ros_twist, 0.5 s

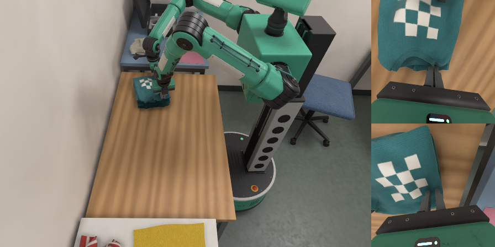R 562 -235 65, -6 -1 -100, 20 -98 0, 12. L 517 -62 71, 4 -22 -97, -98 -21 0, 1. Base. Camera 499 923 999, -8 -64 -76, -100 6 5

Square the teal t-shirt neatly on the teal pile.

right_twist: {linear: {x: 0.000, y: 0.000, z: 0.000}, angular: {x: 0.00, y: 0.00, z: 0.00}}
right_gripper: {position: 0.012}
left_twist: {linear: {x: -0.003, y: 0.015, z: -0.001}, angular: {x: -0.06, y: -0.02, z: 0.00}}
left_gripper: {position: 0.000}
cmd_vel: {linear: {x: 0.000, y: 0.000}, angular: {z: 0.000}}
